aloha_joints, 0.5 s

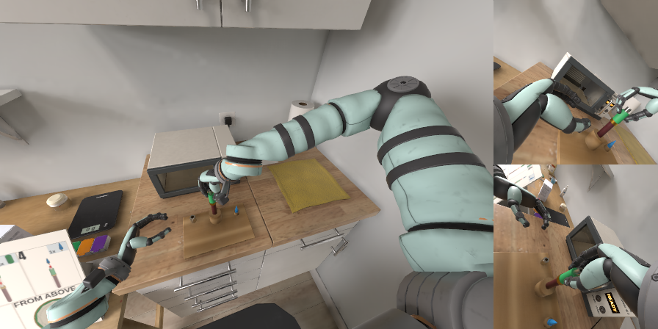R joints 105 55 -98 122 -133 51 -126, 433 -28 284, 1 3 -100, 77 64 3, 12, tips 12 28 105, 19 52 104, 3 52 103. L joints 2 48 -30 129 -4 -16 138, 401 110 249, 26 -96 -7, -97 -26 0, 33, tips 13 -16 104, 18 -62 106, 4 -62 105. Torso joints 296. Base. Camera 114 -26 673, 71 -24 -66, -30 -95 2
[0.043, 0.838, -0.525, 2.249, -0.072, -0.272, 2.416, 0.41, 0.013, -0.016, 0.104, 0.018, -0.062, 0.106, 0.004, -0.062, 0.105, 1.836, 0.952, -1.713, 2.130, -2.328, 0.891, -2.194, 0.15, 0.012, 0.028, 0.105, 0.019, 0.052, 0.104, 0.003, 0.052, 0.103, 0.296, 0.000, 0.000, 0.000]

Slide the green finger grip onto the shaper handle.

[0.043, 0.838, -0.525, 2.249, -0.072, -0.272, 2.416, 0.41, 0.013, -0.016, 0.104, 0.018, -0.062, 0.106, 0.004, -0.062, 0.105, 1.836, 0.952, -1.713, 2.130, -2.327, 0.891, -2.194, 0.70, 0.013, -0.010, 0.103, 0.014, 0.088, 0.104, 0.005, 0.036, 0.067, 0.296, 0.000, 0.000, 0.000]
